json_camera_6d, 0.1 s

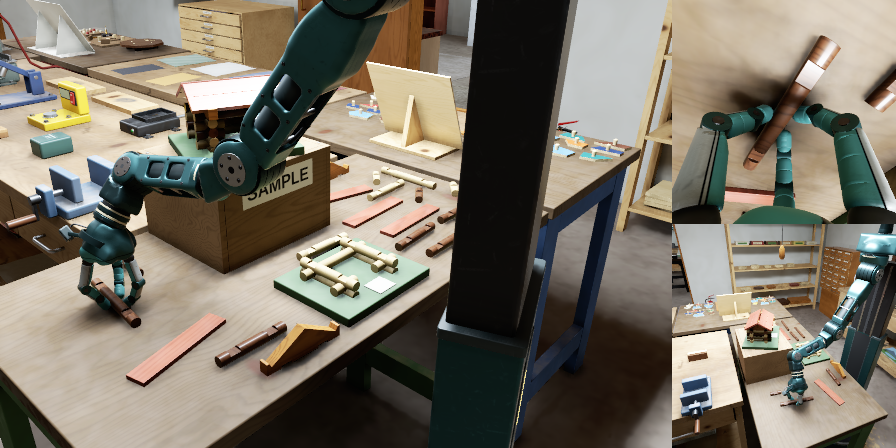R -409 138 1155, 0 90 44, 76 -28 59, 26, tips 0 -23 152, 17 10 152, -18 10 151. Base. Camera 648, 1 -90 -44
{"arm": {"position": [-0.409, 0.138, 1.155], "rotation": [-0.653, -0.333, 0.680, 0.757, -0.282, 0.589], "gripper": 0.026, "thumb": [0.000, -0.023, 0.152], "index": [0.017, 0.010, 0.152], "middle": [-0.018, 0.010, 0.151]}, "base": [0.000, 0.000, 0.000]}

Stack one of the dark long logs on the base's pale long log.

{"arm": {"position": [-0.409, 0.138, 1.155], "rotation": [-0.653, -0.333, 0.680, 0.757, -0.281, 0.589], "gripper": 0.011, "thumb": [0.000, -0.019, 0.151], "index": [0.014, 0.008, 0.150], "middle": [-0.016, 0.008, 0.151]}, "base": [0.000, 0.000, 0.000]}
